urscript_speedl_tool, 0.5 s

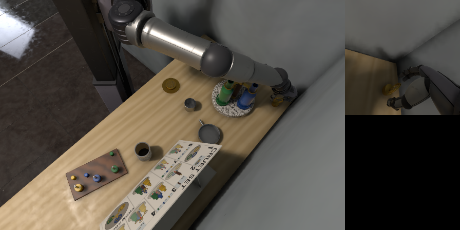R 453 815 452, -1 100 0, 100 1 7, 54, tips 12 6 105, 20 72 105, 5 72 106, -8 34 55. Base. Camera 873, 0 91 42, 100 0 0

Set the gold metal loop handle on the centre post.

speedl(in_tool([-0.001, -0.001, 0.046, 0.00, 0.00, 0.00]), a=5)
rq_move(124)
set_thumb([0.001, 0.022, -0.002])
set_index([0.000, -0.013, 0.000])
set_middle([0.000, -0.014, -0.002])
set_ring([0.000, 0.000, -0.003])
set_base([0.000, 0.000, 0.000])
